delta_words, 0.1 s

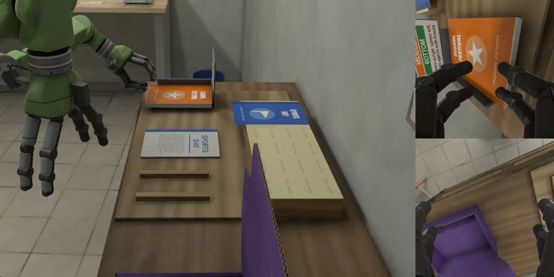R -216 377 579, 0 100 0, 34 0 94, 126, tips 18 -74 147, 18 74 147, -18 74 147, -18 -74 147. L -188 557 1323, 76 64 1, -64 76 -2, 30, tips 19 23 147, 18 -23 147, -18 -23 147, -18 22 146. Base. Camera 644, 1 50 86, 100 -2 0

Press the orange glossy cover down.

R right 0 tipaway 0 L right 39 down 8 away 1 open 1t500500500i500500500m500500500r500500500 B500500500
